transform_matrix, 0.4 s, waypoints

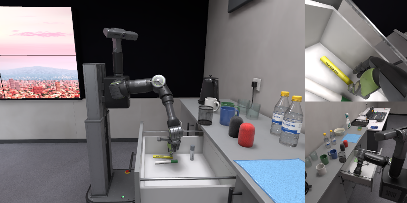R 392 -235 653, 0 0 -100, 8 100 0, 29, tips 16 28 113, 25 73 114, 6 73 114, -11 74 112, -28 75 99. Camera 253 -1190 1208, 3 97 -23, 100 -3 0
matrix: -0.997 0.082 0.004 0.392 0.082 0.997 0.003 -0.235 -0.004 0.003 -1.000 0.653; gripper: 0.029; thumb: 0.016 0.028 0.113; index: 0.025 0.073 0.114; middle: 0.006 0.073 0.114; ring: -0.011 0.074 0.112; little: -0.028 0.075 0.099

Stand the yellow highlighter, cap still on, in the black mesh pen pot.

matrix: -0.997 0.079 0.000 0.386 0.079 0.997 -0.004 -0.234 0.000 -0.004 -1.000 0.625; gripper: 0.028; thumb: 0.016 0.027 0.112; index: 0.025 0.072 0.114; ring: -0.011 0.074 0.111
